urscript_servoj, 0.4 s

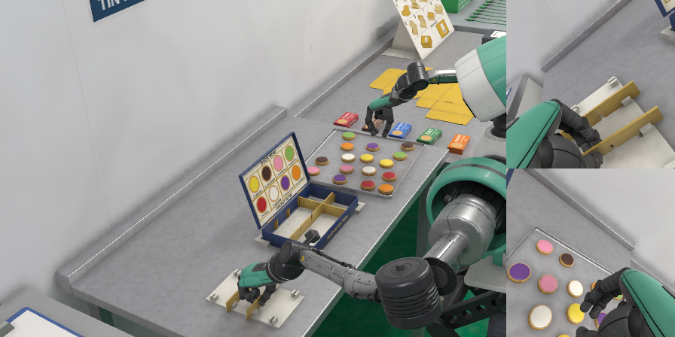R joints 67 86 -57 123 -116 66 -134, 477 -339 131, 0 0 -100, 99 -10 0, 16, tips 15 31 125, 24 63 125, 6 62 125, -10 40 66, -22 39 59. L joints 23 94 -36 120 50 -37 51, 471 369 29, 10 -1 -100, -100 0 -10, 0, tips 15 -39 124, 24 -53 125, 6 -53 125, -10 -40 64, -21 -39 58. Torso joints 254. Base. Camera -230 1365 1089, 49 -71 -50, -84 -53 -7
servoj([1.1659, 1.5090, -0.9988, 2.1447, -2.0250, 1.1583, -2.3309]) # right
rq_move(211) # right
set_thumb([0.015, 0.031, 0.125]) # right
set_index([0.024, 0.063, 0.125]) # right
set_middle([0.006, 0.062, 0.125]) # right
set_ring([-0.010, 0.040, 0.066]) # right
set_little([-0.022, 0.039, 0.059]) # right
servoj([0.4029, 1.6406, -0.6323, 2.1030, 0.8709, -0.6493, 0.8895]) # left
rq_move(255) # left
set_thumb([0.015, -0.039, 0.124]) # left
set_index([0.024, -0.053, 0.125]) # left
set_middle([0.006, -0.053, 0.125]) # left
set_ring([-0.010, -0.040, 0.064]) # left
set_little([-0.021, -0.039, 0.058]) # left
set_torso([0.254])
set_base([0.000, 0.000, 0.0000])

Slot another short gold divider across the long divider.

servoj([1.1660, 1.5076, -0.9989, 2.1434, -2.0254, 1.1591, -2.3312]) # right
rq_move(210) # right
set_thumb([0.015, 0.031, 0.124]) # right
set_ring([-0.010, 0.040, 0.065]) # right
set_little([-0.022, 0.039, 0.060]) # right
servoj([0.4379, 1.6541, -0.5630, 2.1330, 1.0161, -0.7056, 0.7544]) # left
set_thumb([0.017, -0.055, 0.119]) # left
set_index([0.022, -0.045, 0.123]) # left
set_middle([0.005, -0.045, 0.122]) # left
set_ring([-0.010, -0.040, 0.060]) # left
set_little([-0.021, -0.039, 0.054]) # left
set_base([0.000, 0.000, 0.0002])
